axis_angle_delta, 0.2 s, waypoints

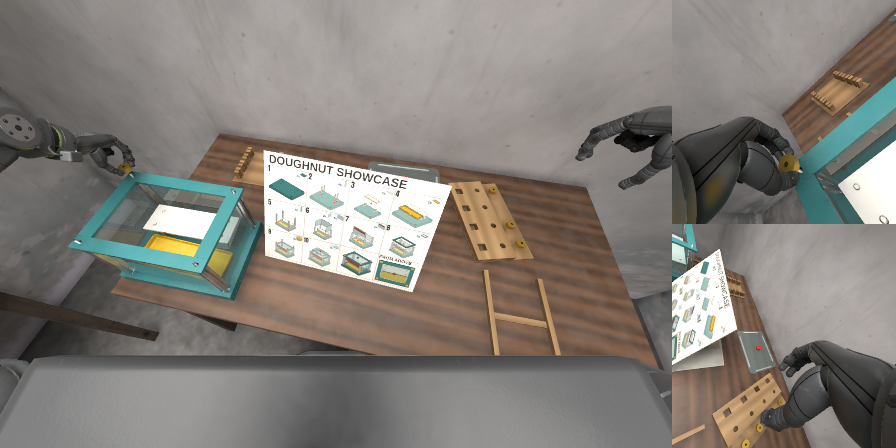R 393 -410 389, 0 0 -100, 91 42 0, 53, tips 12 7 105, 20 72 105, 5 72 105, -8 34 55, -18 33 51. L 552 509 227, 1 1 -100, -98 19 -1, 18, tips 12 -24 104, 20 -53 105, 5 -56 105, -9 -36 47, -18 -35 43. Base. Head 0 58. Camera 121 0 667, 52 0 -85, 0 -100 0

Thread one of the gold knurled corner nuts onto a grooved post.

right position: 0.0 0.0 0.0; thumb: 0.0 0.0 0.0; index: 0.0 0.0 0.0; middle: 0.0 0.0 0.0; ring: 0.0 0.0 -0.1; little: 0.1 0.0 0.0
left position: 0.0 0.0 -0.1; gripper: 0.3; thumb: 0.1 -1.4 -0.4; index: -0.1 0.7 -0.2; middle: 0.0 0.7 -0.2; ring: 0.0 0.0 0.0; little: 0.1 0.1 0.1
base: 0.0 0.0 0.0
